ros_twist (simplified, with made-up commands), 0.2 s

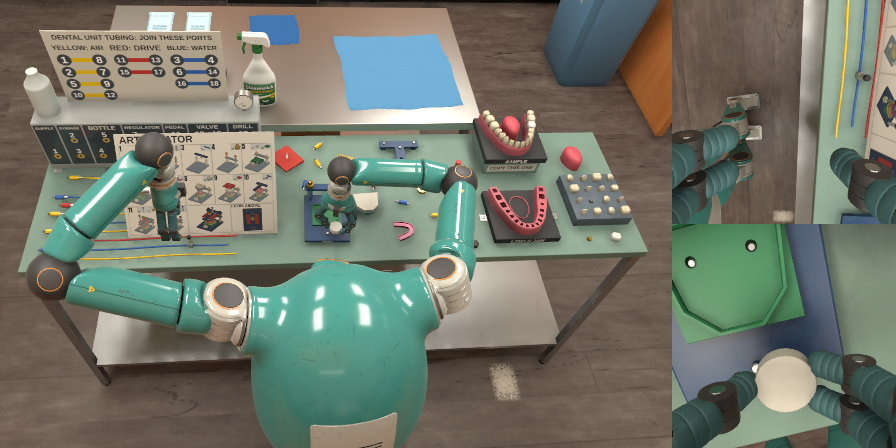R 409 -73 59, 0 1 -100, -32 -95 -1, 27, tips 0 -23 145, 12 22 146, -12 21 146. L 286 333 309, 0 0 -100, 99 -13 0, 53, tips 0 36 145, 12 -34 147, -12 -35 147. Base. Camera -532 164 1387, 57 -14 -81, -17 -98 6

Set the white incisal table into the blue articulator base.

right_twist: {linear: {x: 0.003, y: 0.024, z: -0.010}, angular: {x: 0.00, y: 0.00, z: 0.00}}
right_gripper: {position: 0.012}
right_thumb: {thumb_x: 0.000, thumb_y: 0.000, thumb_z: 0.000}
right_index: {index_x: 0.000, index_y: 0.000, index_z: 0.000}
right_middle: {middle_x: 0.000, middle_y: 0.000, middle_z: 0.000}
left_twist: {linear: {x: 0.000, y: 0.000, z: 0.000}, angular: {x: 0.00, y: 0.00, z: 0.00}}
left_gripper: {position: 0.053}
left_thumb: {thumb_x: 0.000, thumb_y: 0.000, thumb_z: 0.000}
left_index: {index_x: 0.000, index_y: 0.000, index_z: 0.000}
left_middle: {middle_x: 0.000, middle_y: 0.000, middle_z: 0.000}
cmd_vel: {linear: {x: 0.000, y: 0.000}, angular: {z: 0.00}}
